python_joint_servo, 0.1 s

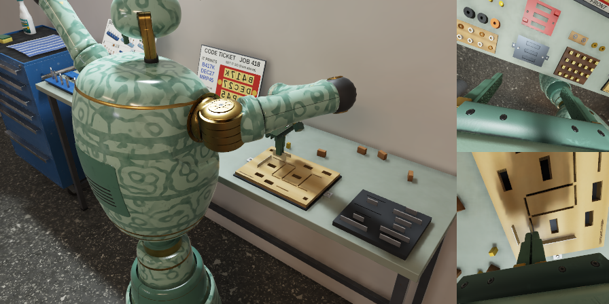R joints 100 30 -115 103 111 -79 5, 447 -128 935, 0 0 -100, -100 -1 0, 1. L joints 16 134 -9 106 164 -99 44, 336 461 1234, 0 0 -100, 15 -99 0, 110. Torso joints 365. Base. Camera -529 -812 1692, 61 58 -54, 67 -74 -3
right.servo_j([1.753, 0.517, -2.004, 1.800, 1.943, -1.385, 0.079])
right.gripper.move(0.001)
left.servo_j([0.273, 2.346, -0.156, 1.856, 2.855, -1.723, 0.771])
left.gripper.move(0.110)
torso.move(0.365)
base.move(0.000, 0.000, 0.000)

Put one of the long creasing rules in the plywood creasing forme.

right.servo_j([1.747, 0.518, -2.005, 1.796, 1.937, -1.381, 0.075])
right.gripper.move(0.000)
